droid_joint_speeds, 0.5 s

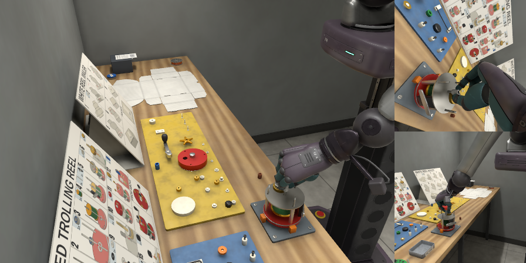R joints -95 78 -35 107 -35 16 100, 353 250 112, 7 -47 -88, 99 12 2, 1, tips 15 34 125, 16 56 126, 7 44 65, -10 42 57, -22 41 52. Torso joints 879. Base. Camera 629 773 614, -11 -84 -53, -99 15 -3

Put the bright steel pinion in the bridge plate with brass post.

[0.00, 0.07, 0.01, -0.04, 0.02, -0.01, 0.02, 0.99, 0.000, 0.000, 0.000, 0.000, 0.000, 0.000, 0.000, 0.000, 0.000, 0.000, 0.000, 0.000, 0.000, 0.000, 0.000, 0.000, 0.000, 0.000, 0.000]
